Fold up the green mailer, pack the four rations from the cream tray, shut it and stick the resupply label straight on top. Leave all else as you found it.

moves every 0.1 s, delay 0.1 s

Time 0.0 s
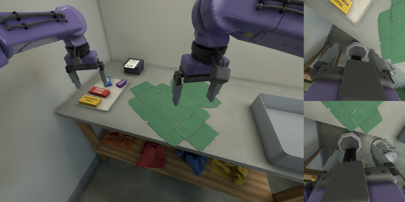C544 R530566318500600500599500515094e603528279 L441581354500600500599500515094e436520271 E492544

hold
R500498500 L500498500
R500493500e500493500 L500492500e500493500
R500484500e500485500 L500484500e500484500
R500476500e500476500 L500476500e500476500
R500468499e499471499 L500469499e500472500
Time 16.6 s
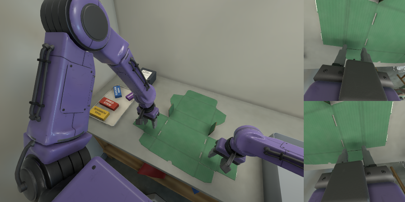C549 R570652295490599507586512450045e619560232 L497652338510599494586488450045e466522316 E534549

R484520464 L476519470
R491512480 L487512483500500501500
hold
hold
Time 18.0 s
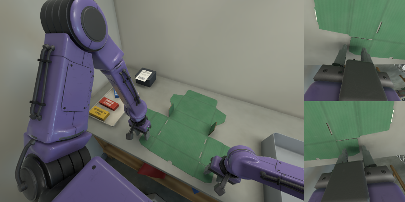C549 R565659283491599505586510449045e621561229 L489659328509599495586489450045e464523318 E534549

R499512501 L502511499
R499516502 L502516499
R498516502 L503516498
R497511502 L504511498
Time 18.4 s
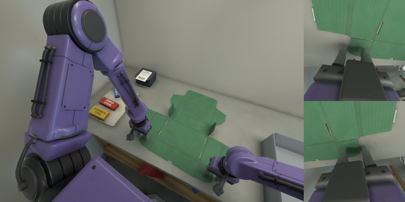C549 R565661284491599505586510449045e621563230 L489661328509599495586489450045e464526321 E534549

R495506503 L505506497
R493503503 L506503496
R492502504 L507502495
R493502504 L507502496
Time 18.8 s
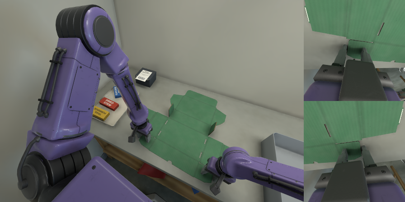C549 R564664285491599505586510449045e620564233 L491664327509599495586490450046e467528322 E534549

hold
R496499503500499500500 L506499497500500501500
R496495503499499497500e495497508 L505495497501500503500
R495490504496500493500e488491517 L507490497504500507500
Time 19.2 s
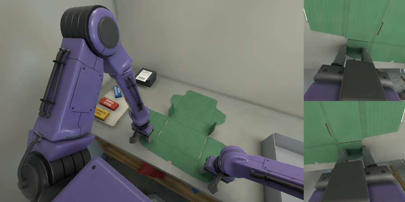C549 R563664285493600504586508449047e619564235 L491664327507600496586492450047e470528321 E534549

R493485505494500489500 L508485496507500511500
R490482505492500486500 L510483494509500514500
R488482506491500484500 L511483493510500516500e548490451
R487484507491500485500 L512486493509500515500e541495454
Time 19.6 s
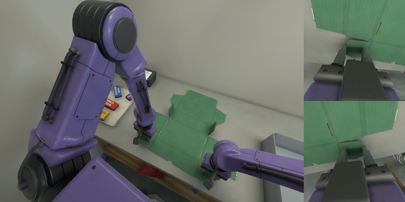C549 R563661285505600497586494450048e613559242 L492660326495600503586506450048e483523311 E534549

R488487508493500487500 L511490493508500512500
R494491504498500496500 L505493498502500503500
R503495499505499508509 L496496503495501491508
R511503494512500520500e549516450 L490503508488500480500
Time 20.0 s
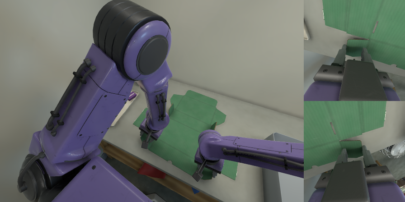C549 R560655287521597487583475451047e602553252 L494655325478597512584525451047e494522297 E534549

R515512491517500527500e561529430 L485511510484500473500
R513518492518500528500e554538429 L487519507483500472500
R508521494516500525500e540539437 L491522503485500474500
R503517498511500518500 L495519501489500481500
